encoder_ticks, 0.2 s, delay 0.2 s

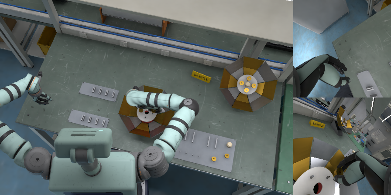R joints 72 51 -85 110 126 -143 -134, 396 -238 155, -1 -1 -100, -8 -100 1, 18, tips 13 23 105, 20 53 105, 6 54 105. L joints 96 80 -111 104 -97 78 -70, 429 321 217, -1 -60 -80, 15 -80 59, 16, tips 13 -25 105, 20 -54 105, 6 -54 106. Torso joints 336. Base. Camera -234 -222 1718, 41 1 -91, 0 -100 -1
2862,2625,1086,3297,3481,425,523,18,13,23,105,20,53,105,6,54,105,3139,2956,787,3234,943,2937,1249,16,13,-25,105,20,-54,105,6,-54,106,336,0,0,2048

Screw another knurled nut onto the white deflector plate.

2803,2598,1109,3280,3397,420,473,3,15,32,103,19,48,104,5,48,103,3138,2956,787,3234,943,2937,1248,17,13,-25,105,20,-53,105,6,-54,106,336,0,0,2048
